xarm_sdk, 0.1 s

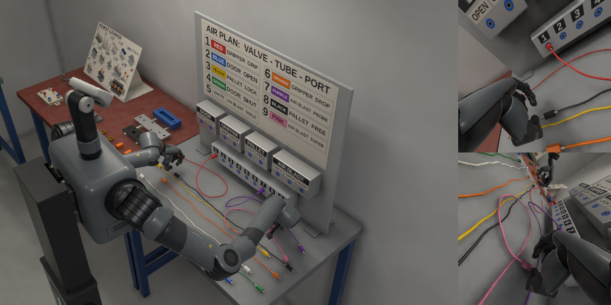R 633 -208 26, 38 6 -92, 8 99 10, 9, tips 18 28 107, 26 64 109, 6 44 75, -13 40 67. L 486 291 48, 0 -2 -100, -96 -29 0, 8, tips 17 -29 107, 25 -63 109, 6 -44 75, -13 -40 67. Base. Camera -334 -1164 1485, 47 61 -63, 79 -61 0
right.set_servo_cartesian([633.2, -208.4, 26.0, 174.1, 21.6, 173.5])
right.set_gripper_position(80)
right.move_thumb(17.7, 28.5, 107.4)
right.move_index(25.5, 64.1, 109.2)
right.move_middle(5.6, 43.9, 75.0)
right.move_ring(-13.1, 40.3, 66.8)
left.set_servo_cartesian([485.8, 290.9, 47.6, 179.9, -0.9, -73.2])
left.set_gripper_position(72)
left.move_thumb(17.1, -28.9, 107.2)
left.move_index(25.5, -63.5, 108.6)
left.move_middle(5.6, -43.6, 75.1)
left.move_ring(-13.1, -40.4, 66.6)
base.move(0.0, 0.0, 0.0)

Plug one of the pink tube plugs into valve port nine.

right.set_servo_cartesian([633.6, -208.1, 11.2, 173.6, 23.5, 173.0])
right.set_gripper_position(83)
right.move_thumb(17.7, 28.4, 107.4)
right.move_index(25.6, 64.4, 109.3)
right.move_middle(5.6, 43.9, 75.1)
right.move_ring(-13.2, 40.3, 66.9)
left.set_servo_cartesian([486.1, 291.1, 47.4, 179.9, -0.9, -73.2])
left.move_thumb(17.1, -28.7, 107.2)
left.move_index(25.8, -63.5, 108.5)
left.move_middle(5.6, -43.5, 75.1)
left.move_ring(-13.1, -40.4, 66.7)
